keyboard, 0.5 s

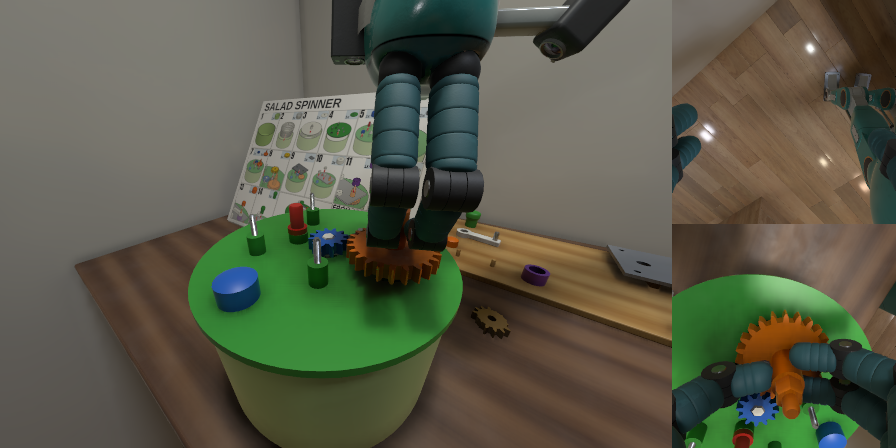R 40 70 139, -3 100 -7, -13 -7 -99, 9, tips 0 -14 129, 12 11 130, -12 13 131. L -437 -86 -72, -1 100 1, 97 0 23, 112, tips 0 65 146, 12 -64 147, -12 -64 147. Base. Head -14 24. Camera 216, 0 41 91, 100 0 0

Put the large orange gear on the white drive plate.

R> f8 s1 x9
